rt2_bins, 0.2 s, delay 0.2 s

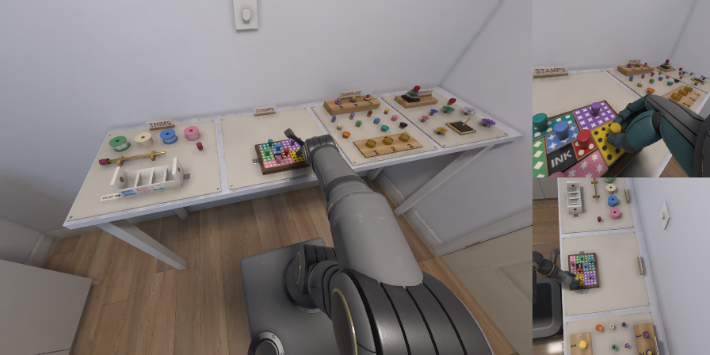R 418 -86 48, 48 26 -84, 50 -87 1, 15, tips 13 26 104, 18 55 105, 4 52 105. Camera 12 140 475, 60 -15 -79, -25 -97 0

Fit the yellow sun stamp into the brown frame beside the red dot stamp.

0 126 128 137 128 128 128 163 128 126 128 128 128 128 128 130 128
